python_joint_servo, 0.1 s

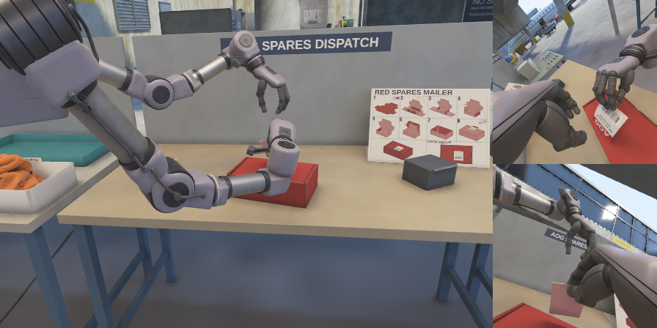R joints 25 -9 56 -89 53 93, 618 49 190, 31 77 -56, 50 37 79, 0, tips 15 40 123, 21 50 124, 5 54 126, -12 57 121, -29 50 109. L joints 53 4 59 -149 91 131, 666 115 267, -2 2 -100, -59 80 3, 31, tips 15 -24 125, 22 -69 125, 5 -70 125, -13 -70 122, -33 -71 109. Torso joints 505. Base. Camera 26 -810 520, 47 80 -37, 86 -52 -4
right.servo_j([0.430, -0.156, 0.975, -1.557, 0.923, 1.621])
right.gripper.move(0.000)
right.move_thumb(0.015, 0.040, 0.123)
right.move_index(0.021, 0.050, 0.124)
right.move_middle(0.005, 0.054, 0.126)
right.move_ring(-0.012, 0.057, 0.121)
right.move_little(-0.029, 0.050, 0.109)
left.servo_j([0.931, 0.070, 1.032, -2.592, 1.587, 2.278])
left.gripper.move(0.031)
left.move_thumb(0.015, -0.024, 0.125)
left.move_index(0.022, -0.069, 0.125)
left.move_middle(0.005, -0.070, 0.125)
left.move_ring(-0.013, -0.070, 0.122)
left.move_little(-0.033, -0.071, 0.109)
torso.move(0.505)
base.move(0.000, 0.000, 0.000)

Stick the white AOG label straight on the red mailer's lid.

right.servo_j([0.429, -0.156, 0.976, -1.558, 0.924, 1.623])
right.move_thumb(0.016, 0.048, 0.121)
right.move_index(0.020, 0.043, 0.120)
right.move_middle(0.005, 0.052, 0.125)
right.move_ring(-0.012, 0.056, 0.121)
left.servo_j([0.977, 0.042, 0.945, -2.618, 1.538, 2.266])
left.move_index(0.022, -0.070, 0.125)
left.move_ring(-0.013, -0.071, 0.122)
